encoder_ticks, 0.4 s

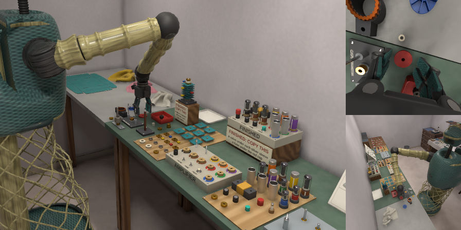R joints 108 21 46 112 95 50 -7, 629 -20 40, 0 1 -100, 100 -1 0, 64. Torso joints 697. Base. Camera -321 -1737 819, 52 77 -38, 83 -55 2
3282,2287,2576,3324,3125,2615,1969,64,697,0,0,2048

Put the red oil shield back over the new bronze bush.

3270,2283,2570,3318,3113,2606,1974,64,697,0,0,2048
